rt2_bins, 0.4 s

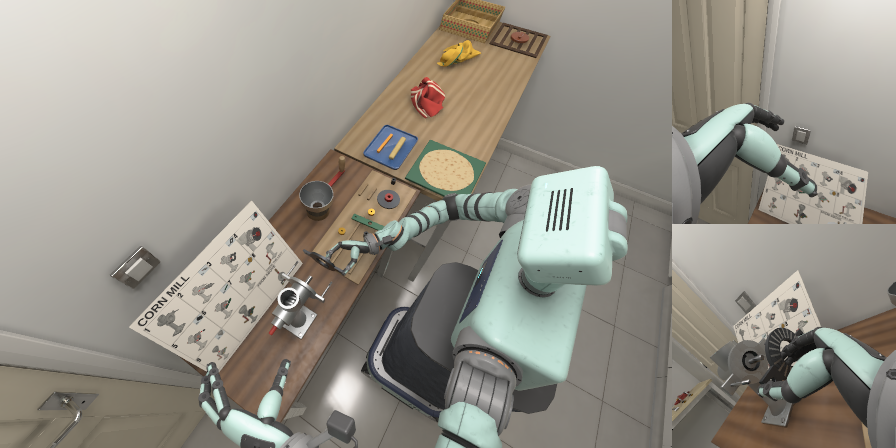R 427 102 163, 0 99 -12, 100 0 0, 40, tips 17 10 105, 17 63 105, 3 62 105. L 370 419 515, 61 -61 -50, -77 -60 -22, 81, tips 13 10 103, 18 -89 104, 3 -89 105. Base. Camera 244 391 982, 27 -43 -86, -85 -53 0

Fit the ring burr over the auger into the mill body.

0 129 147 133 147 128 127 176 127 128 127 128 128 128 128 128 128 128 128 128 128 128 128 0 128 128 128 128 128 128 128 128 128 128 128 128
